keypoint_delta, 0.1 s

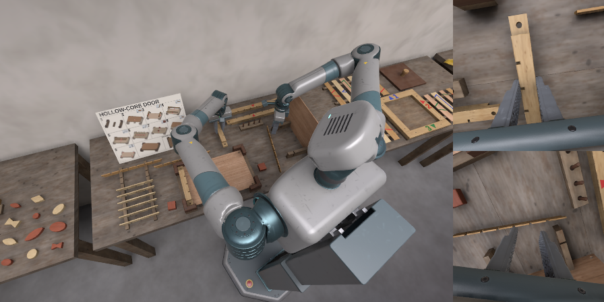R 280 961 736, 0 100 0, 18 0 98, 40. L -23 1043 781, 0 100 0, -94 0 -33, 27. Base. Camera 1904, 2 85 52, 100 -2 0

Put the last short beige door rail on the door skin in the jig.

R500500500 L507450488510500499488500500 B500500500
